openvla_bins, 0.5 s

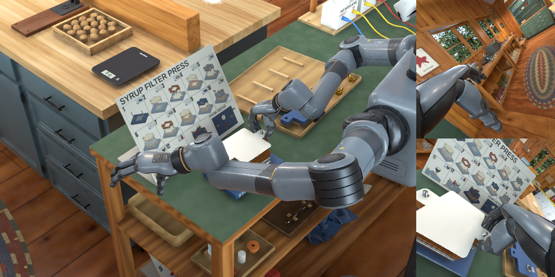R 167 -20 1829, 1 77 64, -68 -46 57, 28, tips 17 24 123, 25 69 124, 6 69 124, -13 38 59. L -173 111 1458, -43 68 60, 90 37 22, 96, tips 17 13 122, 29 -106 123, 6 -107 125, -18 -107 121. Base. Camera 1294, -3 -76 -65

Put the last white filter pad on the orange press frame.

129 140 138 128 128 128 36 128 128 128 128 128 128 128 128 128 128 128 128 128 128 128 128 128 128 255 128 128 128 128 128 128 128 128 128 128 128 128 128 128 128
